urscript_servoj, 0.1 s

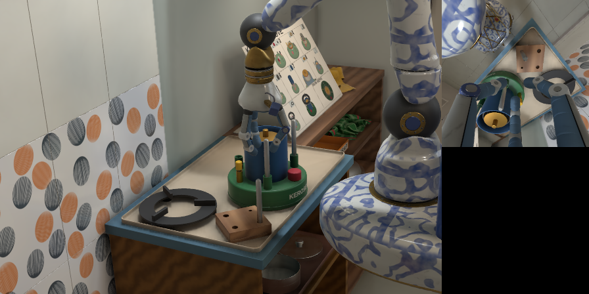R joints -18 -1 -4 129 -1 51 -1, 363 70 994, 1 -1 -100, 97 26 1, 33, tips 0 -25 147, 21 12 146, -21 12 146. Torso joints 521. Base. Camera -292 1380 1610, 46 -80 -39, -88 -48 -6
servoj([-0.3070, -0.0134, -0.0718, 2.2566, -0.0141, 0.8880, -0.0186])
rq_move(195)
set_thumb([0.000, -0.025, 0.147])
set_index([0.021, 0.012, 0.146])
set_middle([-0.021, 0.012, 0.146])
set_torso([0.521])
set_base([0.000, 0.000, 0.0000])

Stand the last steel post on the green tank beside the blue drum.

servoj([-0.3310, -0.0001, -0.0432, 2.2620, -0.0104, 0.8743, 0.1847])
set_thumb([0.000, -0.024, 0.147])
set_index([0.022, 0.012, 0.147])
set_middle([-0.021, 0.012, 0.147])
set_base([0.000, 0.000, -0.0001])
